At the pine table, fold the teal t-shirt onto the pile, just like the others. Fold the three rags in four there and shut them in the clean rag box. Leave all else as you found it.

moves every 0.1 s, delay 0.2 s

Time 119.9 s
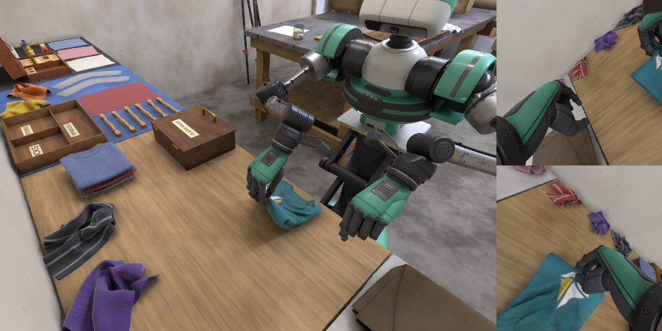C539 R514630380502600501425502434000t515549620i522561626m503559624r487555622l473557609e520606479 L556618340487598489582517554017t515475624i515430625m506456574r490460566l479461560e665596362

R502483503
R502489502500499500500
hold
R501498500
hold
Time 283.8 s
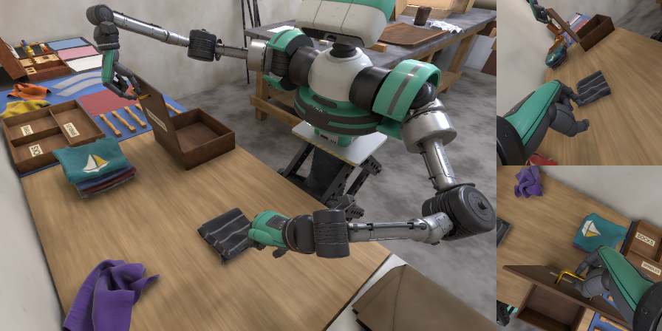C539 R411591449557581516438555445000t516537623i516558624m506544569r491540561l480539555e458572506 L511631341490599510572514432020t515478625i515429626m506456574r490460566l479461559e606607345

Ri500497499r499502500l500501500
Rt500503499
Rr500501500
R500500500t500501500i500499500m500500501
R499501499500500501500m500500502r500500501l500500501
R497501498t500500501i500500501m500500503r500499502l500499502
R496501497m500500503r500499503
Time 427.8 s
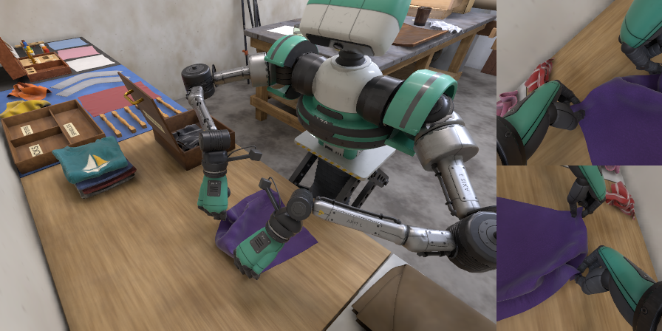C539 R483645378503596528493528404000t513546621i517553624m507545563r490543556l478542551e458589471 L501652341496600507585500552000t515457622i517445623m507455563r490457556l478458551e607605327

R489485499493510501500 L500482498499500501500
R488485499493511501500t508535477 L499483498499500502500
R488486498494511501500 L499482497499500502500
R487485498494510501500 L499482496499500501500
R488484497493510501500e499492509 L499482496498500501500
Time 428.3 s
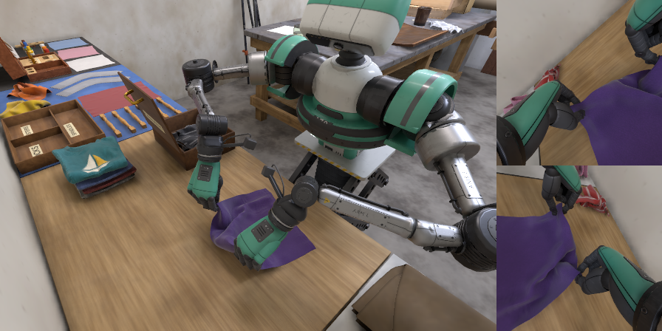C539 R479638378507599516476517404000t513546621i517553624m507545563r490543556l478542551e458587478 L501643340494600506585502552000t515457622i517445623m507455563r490457556l478458551e607603326

R489483497493510502500e499493508 L499481497498500502500
R490483497494509503500 L499480497498500502500
R490481496494508504500 L498479496498500502500e499490498
R490481496494508504500 L498479496498500503500
R490480496494508504500 L497479496498500503500
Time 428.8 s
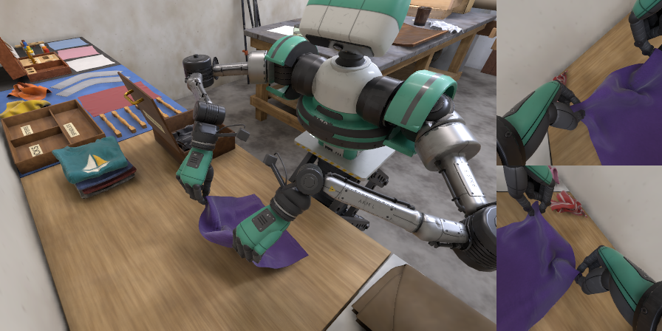C539 R472628375506600501457504410000t513546621i517553624m507545563r490543556l478542551e457584481 L500632338491600502585507552000t515457622i517445623m507455563r490457556l478458551e607600325

R490480496494508504500 L497479496498500502500
R490478495494509504500 L496477496498500502500
R490479495494508504500 L497478496498500502500
R492482495495506503500 L498482496498500502500
R495486497497505502500 L498487497499500502500
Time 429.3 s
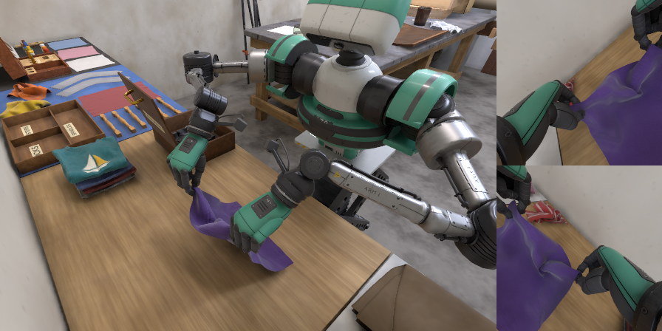C539 R466618373499599489444491418000t513546621i517553624m507545563r490543556l478542551e457582482 L498620335487599499585512552000t515457622i517445623m507455563r490457556l478458551e605596324

R497492498498503501500 L499493499
hold
hold
hold
R501500501
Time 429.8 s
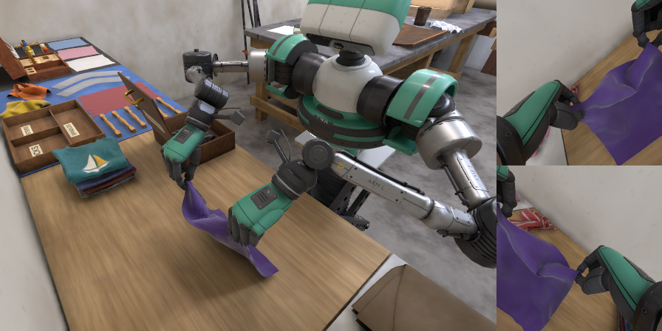C539 R464611371495599484439484423000t513546621i517553624m507545563r490543556l478542551e457581481 L498614334484599497584515552000t515457622i517445623m507455563r490457556l478458551e605594324

hold
R500499500 L500499500
R499495500 L499495500499500501500
R498490500500500501500 L499490499
R497485501499500502500 L499484498499500501500
R496481501498500502500 L498480497499500502500
